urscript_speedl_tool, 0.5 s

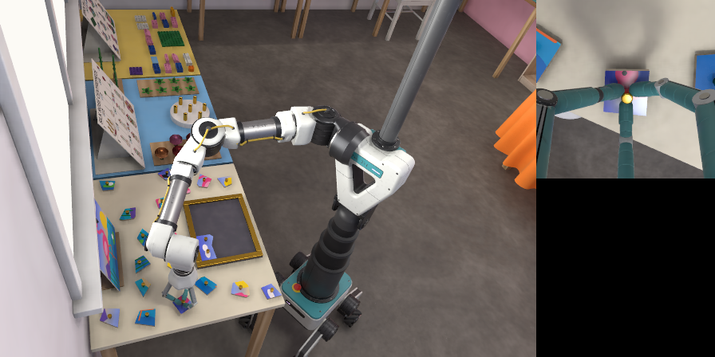R -73 1292 651, 0 100 0, 96 0 29, 8, tips 0 -8 200, 9 6 199, -10 6 200. Base. Camera 1328, 11 72 69, 99 -16 0

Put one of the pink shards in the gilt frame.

speedl(in_tool([0.172, 0.067, -0.037, 0.01, 0.01, 0.25]), a=5)
rq_move(255)
set_thumb([0.000, 0.000, 0.000])
set_index([0.000, 0.000, 0.000])
set_middle([0.000, 0.000, 0.000])
set_base([0.000, 0.000, 0.000])
